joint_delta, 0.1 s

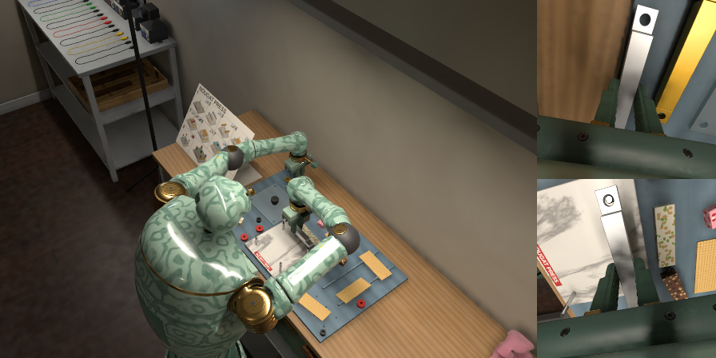R joints 114 4 -107 90 132 -89 18, 449 36 977, 0 0 -100, 100 0 0, 19. L joints 90 23 -88 37 112 -92 -49, 679 297 893, 12 0 -99, -99 0 -12, 19. Torso joints 299. Base. Camera -317 -775 2354, 43 55 -71, 80 -59 2

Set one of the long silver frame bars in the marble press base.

R498498500499498500499492 L499499500497499503497492 B500500500
